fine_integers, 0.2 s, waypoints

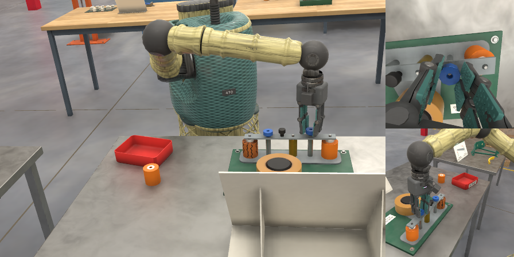R 776 106 109, 0 -1 -100, 71 71 0, 29. Camera 1928 -448 754, -89 14 -44, 20 97 -10
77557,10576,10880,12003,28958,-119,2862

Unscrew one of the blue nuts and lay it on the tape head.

77503,10675,11055,8800,30171,-129,1914
